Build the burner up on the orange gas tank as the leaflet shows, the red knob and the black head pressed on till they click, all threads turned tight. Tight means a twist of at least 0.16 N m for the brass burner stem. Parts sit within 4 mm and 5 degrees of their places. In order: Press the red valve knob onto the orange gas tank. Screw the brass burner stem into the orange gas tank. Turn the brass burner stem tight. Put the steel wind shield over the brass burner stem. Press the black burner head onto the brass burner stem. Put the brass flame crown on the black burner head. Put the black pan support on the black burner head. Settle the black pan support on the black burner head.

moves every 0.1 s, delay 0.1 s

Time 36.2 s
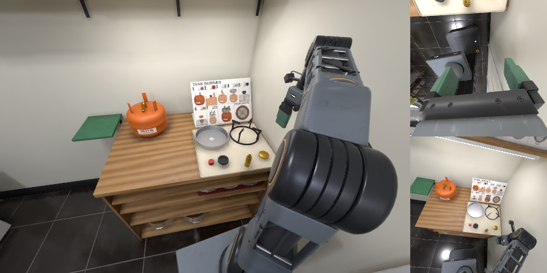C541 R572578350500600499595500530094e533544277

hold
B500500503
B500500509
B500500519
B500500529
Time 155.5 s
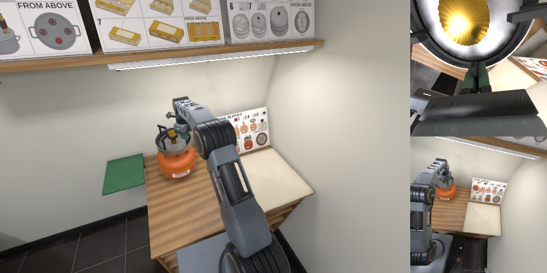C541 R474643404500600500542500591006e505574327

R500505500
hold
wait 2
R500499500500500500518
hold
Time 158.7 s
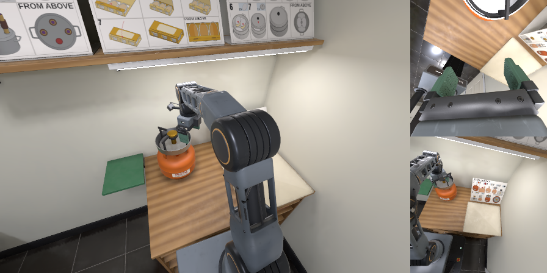C541 R484616380500600500542501591094e516552303

R485521539501500500460
R484522539500500500460
R486523535500500500466
R489522528
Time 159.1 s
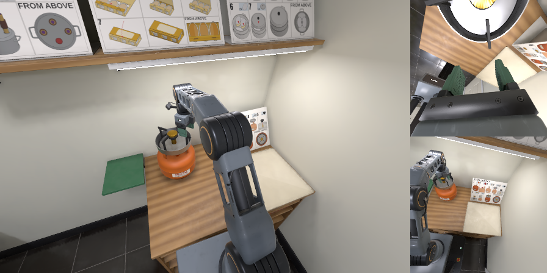C541 R478624395500600499542501591058e509564318

R494519516
R497516507
R499508502
hold
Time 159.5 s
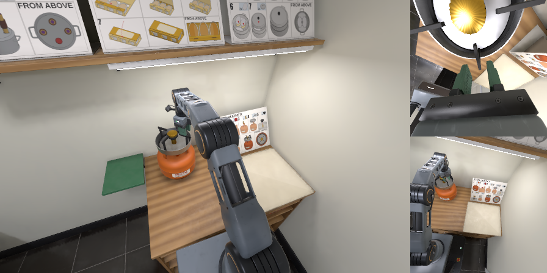C541 R475633403500600499542501591033e506572326

R500500500
hold
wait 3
R499508500
R498516501
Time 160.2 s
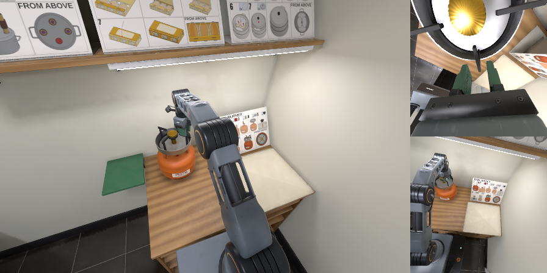C541 R474633404500600500542500591033e506572326

R498521501
R500521500
R500519500
R500516500
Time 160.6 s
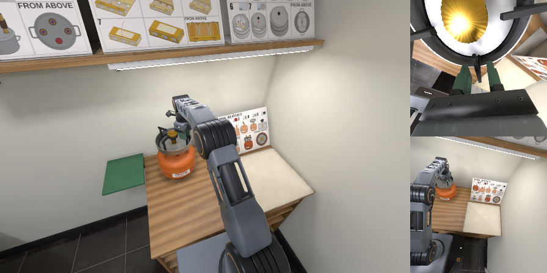C541 R474641404500600500542500591033e505574327

R500509500
hold
hold
R500500500500500500468
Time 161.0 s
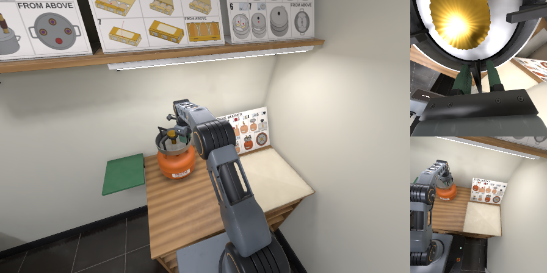C541 R474646404500600500542500591033e505575328

R500500500
hold
hold
hold
hold
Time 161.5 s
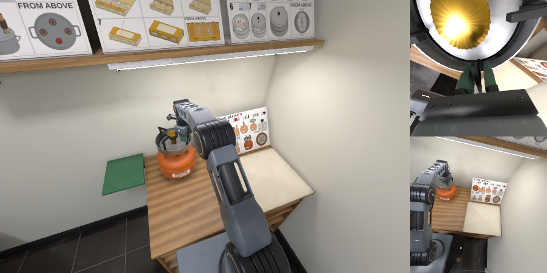C541 R474646404500600500542500591017e505575328

hold
hold
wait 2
R500498500
R499496500
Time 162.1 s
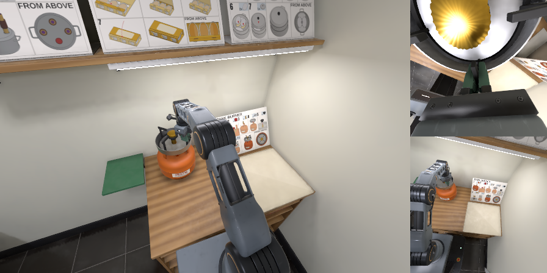C541 R474646404500600500541500591006e505575328

R498496500
R497498500
R498499500
R499500501
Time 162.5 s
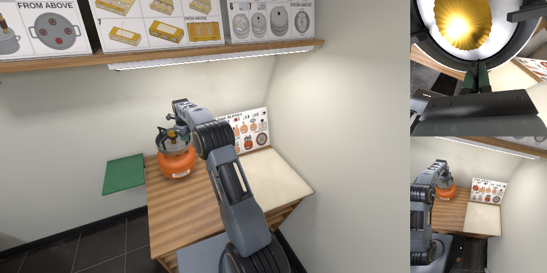C541 R473645404501600499542500591006e505575328

R500501501
R500501500
hold
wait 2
R500500500500500500518
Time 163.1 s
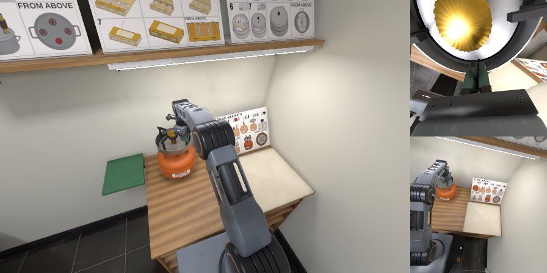C541 R473646404500600500542500591006e505575328

hold
hold
hold
hold
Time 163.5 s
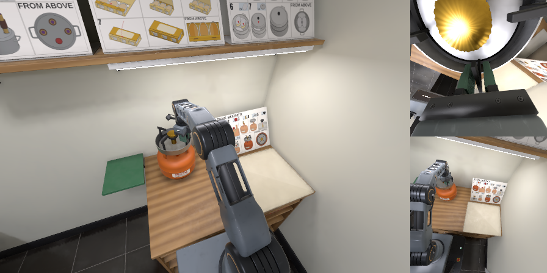C541 R473646404500600500542500591024e505575328

hold
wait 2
R500488500
R501476499500500500508
R502472497
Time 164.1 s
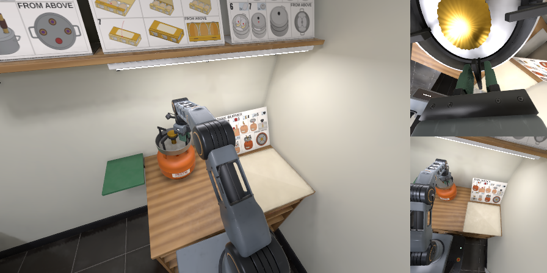C541 R473642404500600500542500591024e505575327

R503474494500500500533
R506472485
R511470474500500500540
R515466465500500500540
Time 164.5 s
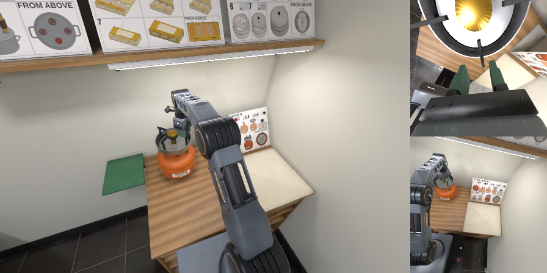C541 R475630399500600500542500591046e507569323

R517466462499500500540
R517470462499500500535
R516475464
R512486472
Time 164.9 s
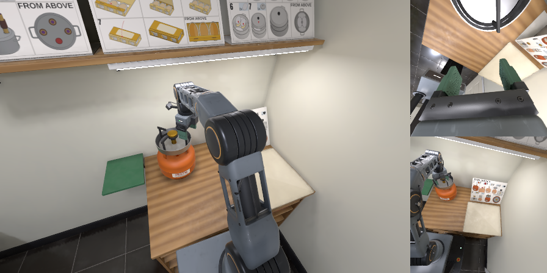C541 R482617383500600500542500591082e513555307

R508496481
R504501491
hold
hold
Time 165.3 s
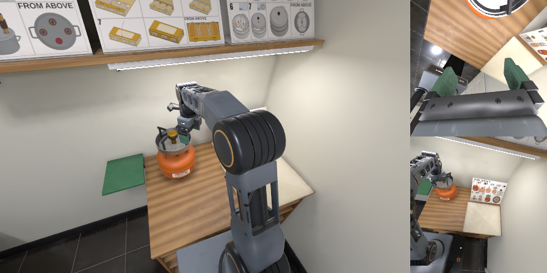C541 R485614376500600500542500591094e517551299

R500500500
hold
hold
hold
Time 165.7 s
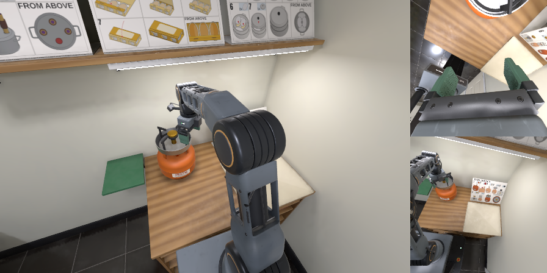C541 R485614376500600500542500591094e517551299

hold
hold
hold
hold
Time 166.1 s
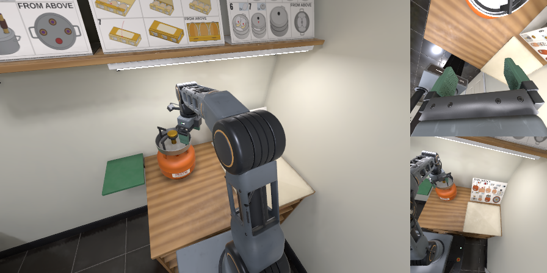C541 R485614376500600500542500591094e517551299

done
